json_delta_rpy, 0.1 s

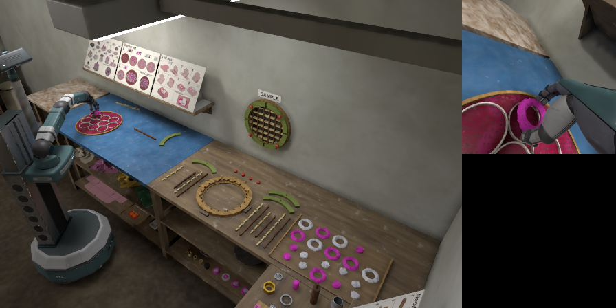R 60 787 53, 0 0 -100, 2 100 0, 66, tips 15 7 124, 24 87 125, 6 88 125. Base. Camera 1231 -1634 1393, -2 81 -59, 100 1 -1

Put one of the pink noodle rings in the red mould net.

{"arm": {"position": {"x": 0.5, "y": -0.2, "z": -5.5}, "grip": 0.53}}
